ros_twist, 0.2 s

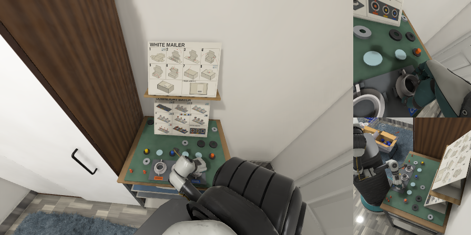R 206 -361 44, 0 0 -100, -17 -99 0, 42, tips 15 8 124, 15 85 125, 6 44 71, -10 41 62, -22 40 56. Base. Head -43 42. Camera 51 -61 754, 54 -50 -67, -68 -73 0

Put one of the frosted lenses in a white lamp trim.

twist: {linear: {x: 0.003, y: -0.010, z: 0.066}, angular: {x: 0.00, y: 0.00, z: 0.00}}
gripper: {position: 0.041}
thumb: {thumb_x: 0.000, thumb_y: 0.000, thumb_z: 0.000}
index: {index_x: 0.000, index_y: 0.000, index_z: 0.000}
middle: {middle_x: 0.000, middle_y: 0.000, middle_z: 0.000}
ring: {ring_x: 0.000, ring_y: -0.003, ring_z: 0.007}
little: {little_x: 0.006, little_y: -0.004, little_z: 0.008}
cmd_vel: {linear: {x: 0.000, y: 0.000}, angular: {z: 0.00}}
head: {pan: 0.00, tilt: 0.00}
